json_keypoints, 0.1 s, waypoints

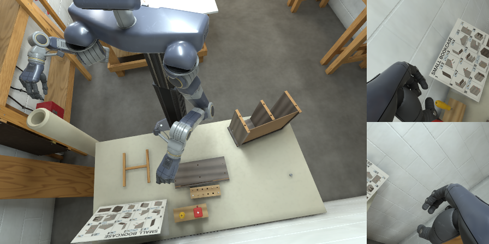R 298 -412 1334, 52 -1 -86, 82 27 50, 30, tips 15 24 124, 23 69 125, 6 69 126, -10 40 66, -21 39 59. L 445 241 1188, 23 6 -97, -95 23 -21, 8, tips 17 -30 106, 18 -64 108, 6 -43 74, -10 -40 66, -21 -39 60. Base. Camera 507 409 2031, -35 -20 -91, -32 94 -8
{"right": {"points": [235.6, -410.9, 1436.5, 277.1, -418.4, 1321.5, 318.1, -404.8, 1346.1], "thumb": [15.1, 24.5, 124.4], "index": [23.4, 69.2, 125.4], "middle": [6.2, 69.1, 125.5], "ring": [-9.9, 39.8, 65.7], "little": [-21.3, 38.8, 59.5]}, "left": {"points": [417.8, 233.6, 1304.6, 431.5, 244.5, 1185.0, 458.3, 238.0, 1190.8], "thumb": [17.5, -30.5, 106.0], "index": [17.6, -63.9, 107.6], "middle": [6.2, -43.3, 73.8], "ring": [-9.6, -40.5, 65.9], "little": [-20.8, -39.3, 59.7]}, "base": [0.0, 0.0, 0.000]}

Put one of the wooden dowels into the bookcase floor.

{"right": {"points": [235.8, -411.9, 1436.9, 277.7, -418.9, 1321.9, 318.9, -405.2, 1347.0], "thumb": [15.1, 24.6, 124.4], "middle": [6.2, 69.2, 125.5], "ring": [-9.9, 39.9, 65.8], "little": [-21.1, 39.0, 58.6]}, "left": {"points": [417.9, 212.5, 1285.0, 426.2, 234.5, 1166.6, 451.1, 222.6, 1169.3], "thumb": [17.5, -30.3, 106.1], "index": [17.5, -64.0, 107.6], "middle": [5.9, -43.5, 73.2], "ring": [-9.7, -40.7, 65.0], "little": [-21.2, -39.5, 59.0]}, "base": [0.5, -0.3, 0.000]}
